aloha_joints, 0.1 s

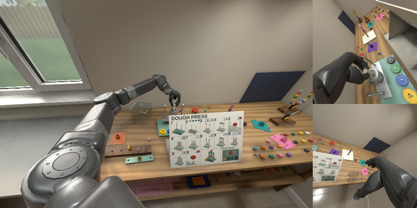R joints 114 31 -77 66 -95 86 -158, 587 -176 497, 0 0 -100, 96 26 0, 96, tips 15 -12 123, 21 106 124, 4 106 125, -13 107 122, -28 104 102. L joints 71 53 -62 72 90 -61 -23, 594 342 199, 3 -2 -100, -82 57 -4, 7, tips 15 -37 125, 23 -59 125, 5 -58 125, -10 -43 56, -22 -42 51. Torso joints 355. Base. Head 40 36. Camera 64 57 643, 61 52 -59, 64 -77 -1
[1.241, 0.928, -1.085, 1.252, 1.563, -1.068, -0.399, 0.08, 0.015, -0.037, 0.125, 0.023, -0.059, 0.125, 0.005, -0.058, 0.125, -0.010, -0.043, 0.056, -0.022, -0.042, 0.051, 1.985, 0.533, -1.339, 1.155, -1.664, 1.509, -2.764, 1.00, 0.015, -0.012, 0.123, 0.021, 0.106, 0.124, 0.004, 0.106, 0.125, -0.013, 0.107, 0.122, -0.028, 0.104, 0.102, 0.355, 0.000, 0.000, 0.000, 0.697, 0.630]

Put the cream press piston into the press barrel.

[1.195, 0.925, -1.089, 1.244, 1.560, -1.019, -0.419, 0.00, 0.014, -0.051, 0.120, 0.022, -0.053, 0.123, 0.006, -0.051, 0.122, -0.011, -0.043, 0.056, -0.021, -0.041, 0.052, 1.985, 0.533, -1.339, 1.154, -1.664, 1.509, -2.764, 1.00, 0.015, -0.012, 0.123, 0.021, 0.106, 0.124, 0.004, 0.106, 0.125, -0.013, 0.107, 0.122, -0.028, 0.104, 0.102, 0.355, 0.000, 0.000, 0.000, 0.696, 0.629]
